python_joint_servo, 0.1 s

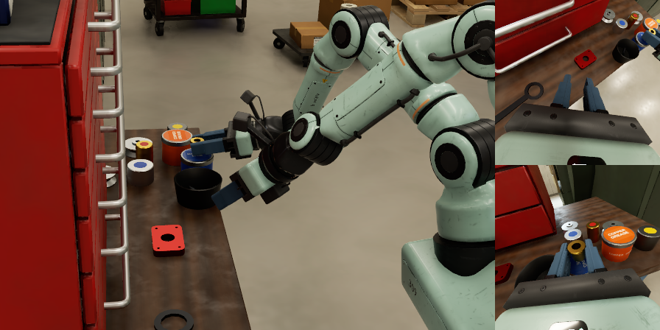R joints 63 39 0 96 119 62 21, 345 -624 89, 95 -20 -25, -20 -98 0, 31. L joints -77 43 -38 111 137 6 46, 339 -226 186, 50 -50 -70, -71 -71 0, 26. Torso joints 278. Camera 509 815 794, -17 -87 -46, -98 17 5
right.servo_j([1.097, 0.679, -0.006, 1.671, 2.081, 1.081, 0.362])
right.gripper.move(0.031)
left.servo_j([-1.349, 0.758, -0.657, 1.931, 2.390, 0.100, 0.798])
left.gripper.move(0.026)
torso.move(0.278)

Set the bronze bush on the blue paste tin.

right.servo_j([1.096, 0.679, -0.006, 1.671, 2.080, 1.079, 0.363])
right.gripper.move(0.000)
left.servo_j([-1.345, 0.755, -0.652, 1.930, 2.387, 0.093, 0.797])
